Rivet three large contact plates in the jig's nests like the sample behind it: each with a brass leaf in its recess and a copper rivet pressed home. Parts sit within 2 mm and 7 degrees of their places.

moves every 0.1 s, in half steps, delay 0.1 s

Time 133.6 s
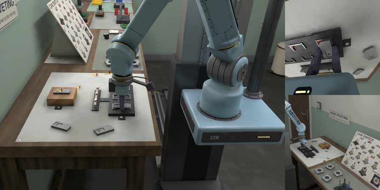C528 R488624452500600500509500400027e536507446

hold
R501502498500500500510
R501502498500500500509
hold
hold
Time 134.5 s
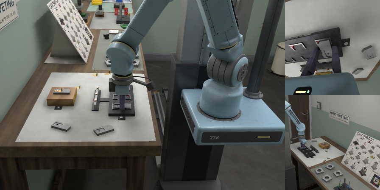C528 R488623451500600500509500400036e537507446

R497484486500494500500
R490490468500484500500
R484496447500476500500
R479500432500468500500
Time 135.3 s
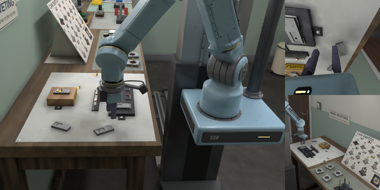C528 R482620430500600500542500409036e538509439

R484508450500476500500e494518472
R491514466500484500500
R493514484
R497510493499498502500
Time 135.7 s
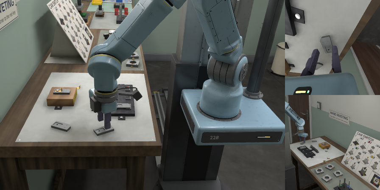C528 R479622420500600500555500417036e536513434

R498504499
hold
hold
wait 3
R501508503
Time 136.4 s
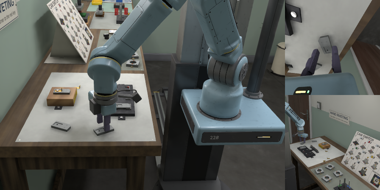C528 R479623420499600500556500417036e535514433

R502514504
R501514503
R502512501
R501510503501500498500
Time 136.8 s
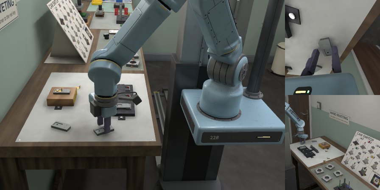C528 R479625420499600500556500417036e534515433

R499508502
hold
R500502500
R500500500500500500464
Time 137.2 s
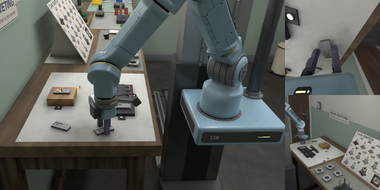C528 R479627421500600500556500417036e533516432

hold
hold
hold
hold
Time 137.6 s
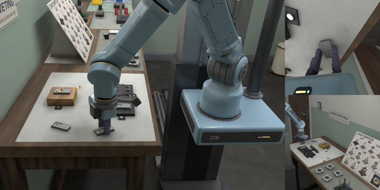C528 R479627421500600500556500417027e533516432

hold
R500498500
R502488501
R503476507500502500500
R505464529500508500500
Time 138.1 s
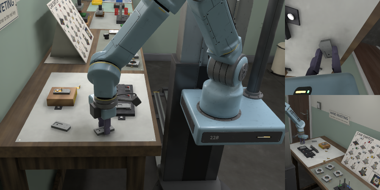C528 R479626421500600500556500417027e534515433

R507458552500516500500
R512468578500524500500
R515484592500528500500
R517494601500530500500
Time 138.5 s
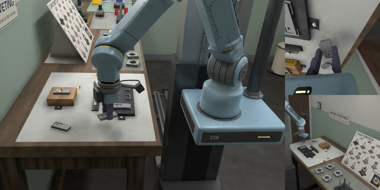C528 R481619429500600500549500413027e538510439

R517498601500530500500
R517500601500530500500
R514500594500528500500
R514502580500526500500
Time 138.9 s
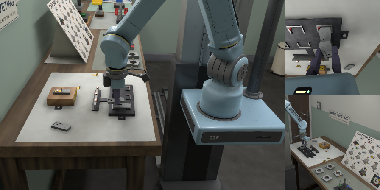C528 R484618453500600500525500403027e538505449

R511506566501520498500
R508514540501512498500
R503520521500506500500
R502516508
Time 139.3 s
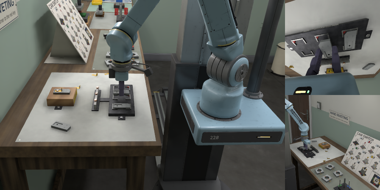C528 R487619467500600500511500401027e536505455

R501508503
hold
R498502499
hold
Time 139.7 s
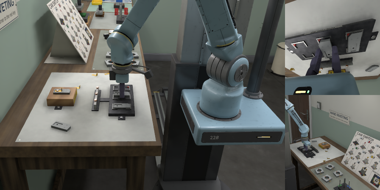C528 R487621468500600499509499400027e534505455

R500500500
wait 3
R500502500500502500500
R502506501
R502508501
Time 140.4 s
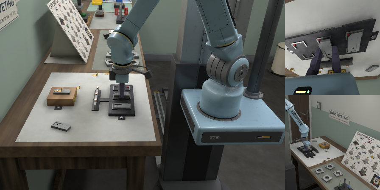C528 R487622468500600499509499400027e534506455

R500510500
R500508500
R500508500
hold
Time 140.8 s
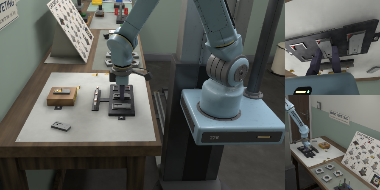C528 R487623469500600500509500400027e532506455

hold
R501502498500500500500
hold
R500500500
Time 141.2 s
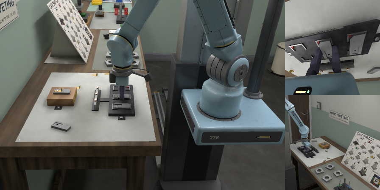C528 R487624469500600500509500400027e532507454

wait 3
R500500500500500500510
R500500500500500500509
hold
hold
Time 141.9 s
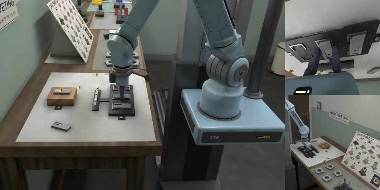C528 R487624469500600500509500400036e532507454

hold
R501496498
R500492496
R500486496
R498478496
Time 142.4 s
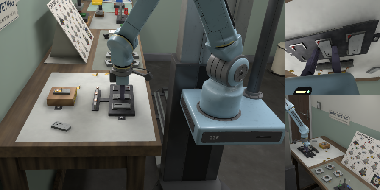C528 R487623468500600500509500400036e533506454

R483474482500504500500
R462478462500510500500
R446486443500514500500
R435494431500518500500
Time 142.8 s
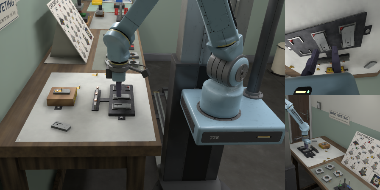C528 R483618464500600500505500400036e535506452

R427500425500520500500
R427502425500518500500
R428500424500518500500
R428500424499520502500
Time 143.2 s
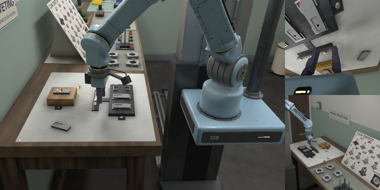C528 R468618448500600500491500400036e530513441

R428500424499520502500
R428500426500518500500
R434506432500516500500
R441514439499514502500
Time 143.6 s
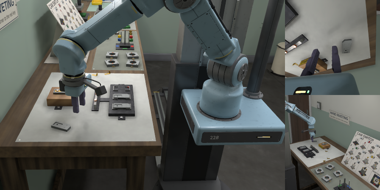C528 R453617432501600500477500403036e523524431

R458520457499512502500
R473526471
R489522488
R497512498499502502500
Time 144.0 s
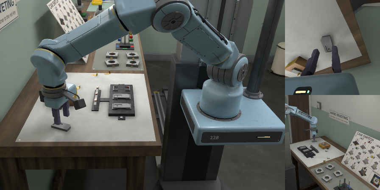C528 R444621422500600500469500405036e516535425

hold
R500502500500500500500
hold
hold
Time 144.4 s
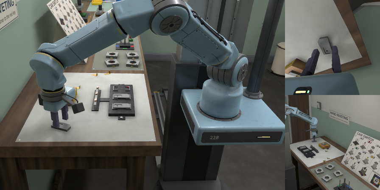C528 R443623421500600500468500405036e516536425

hold
R500496500500496500500
R499494497500490500500
R499494494500480500500
R498498492500470500500
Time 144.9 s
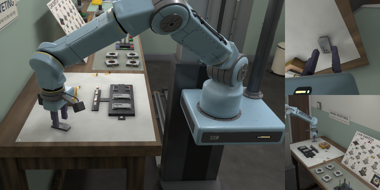C528 R443622421500600500473500404036e516535425

R498500492500464500500
R498500489500462500500
R496498491500462500500
R496500491500464500500
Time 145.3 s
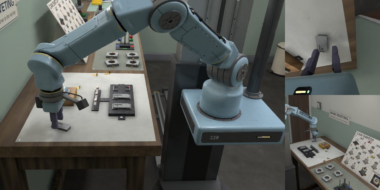C528 R442622419500600500500500400036e515535427

R498500489500462500500
R498500489500462500500
R496500491500462500500
R496500491501464498500
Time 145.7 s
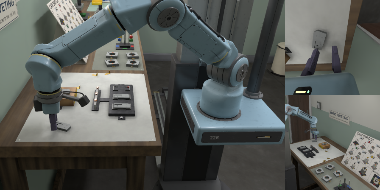C528 R442622417500600500528500404036e513534429

R498500489501464498500
R499502490500464500500
R498500489500462500500
R498500489500462500500
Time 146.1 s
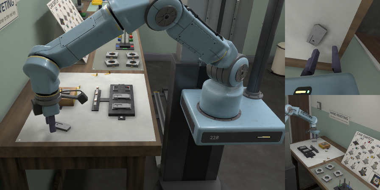C528 R441622415500600500553500415036e512535431

R498502489500462500500
R496500491498462499500
R496500491500464500500
R499500490500464500500
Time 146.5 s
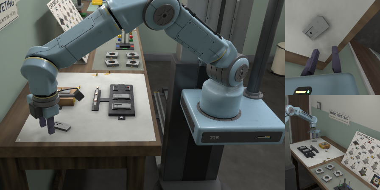C528 R440622412500600500575500434036e510535433

R499500490500464500500
R495500492500464500500
R496500491500466500500
R498500492500470500500
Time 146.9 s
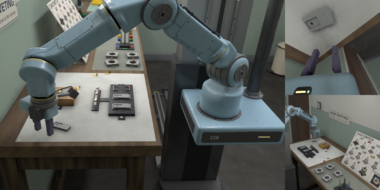C528 R440622411500600500589500454036e509535434

R499502494498480499500
R499506497500488500500
R499506497500494500500
R501504498
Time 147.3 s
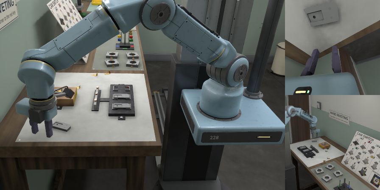C528 R440623409500600500595500470036e508536435

hold
hold
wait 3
R500496500500504500500
R501494503500510500500e507498493
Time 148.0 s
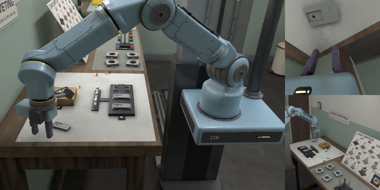C528 R440623409500600500596500470036e508536435

R501494506500520500500
R503498507500530500500
R504500509500534500500
R502500511500536500500
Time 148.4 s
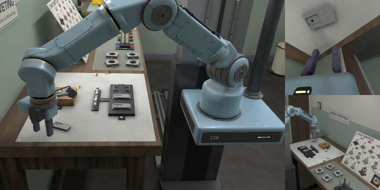C528 R440622410500600500590500457036e509536434

R501498510500538500500
R502500511500538500500
R504500509500536500500
R504500509502538501500
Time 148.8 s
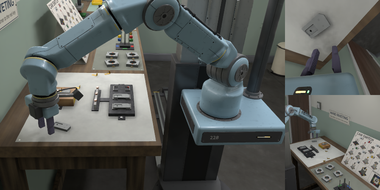C528 R440622412500600500575500434036e510535432

R502500511502538501500
R502500511500538500500
R502500511500536500500
R502500508500536500500
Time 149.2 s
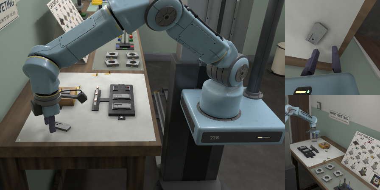C528 R441622415500600500553500415036e512535431

R502500508500536500500
R502500511500538500500
R502500511500538500500
R502500511500538500500
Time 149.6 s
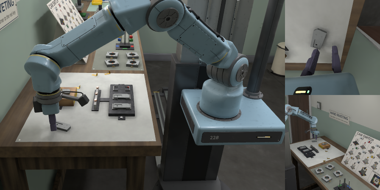C528 R442622417500600500527500404036e513535429

R504500509500536500500
R504498509500538500500
R502500511500538500500
R502500511500536500500
